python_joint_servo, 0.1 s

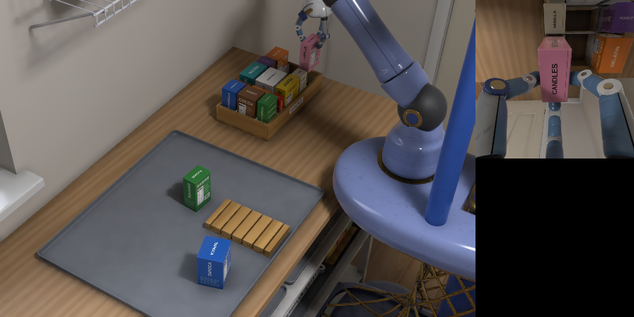R joints 4 48 -55 80 41 74 -31, 487 -310 178, 0 4 -100, 85 -53 -2, 31, tips 0 -25 146, 21 13 146, -17 10 145. Torso joints 573. Base. Camera -266 1371 1273, 39 -65 -65, -85 -52 1
arm.servo_j([0.074, 0.840, -0.964, 1.405, 0.713, 1.294, -0.534])
arm.gripper.move(0.031)
arm.move_thumb(0.000, -0.025, 0.146)
arm.move_index(0.021, 0.013, 0.146)
arm.move_middle(-0.017, 0.010, 0.145)
torso.move(0.573)
base.move(0.000, 0.000, 0.000)

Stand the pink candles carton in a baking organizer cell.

arm.servo_j([0.080, 0.863, -0.939, 1.435, 0.730, 1.243, -0.550])
arm.gripper.move(0.016)
arm.move_thumb(0.001, -0.016, 0.143)
arm.move_index(0.012, 0.004, 0.141)
arm.move_middle(-0.013, 0.007, 0.143)
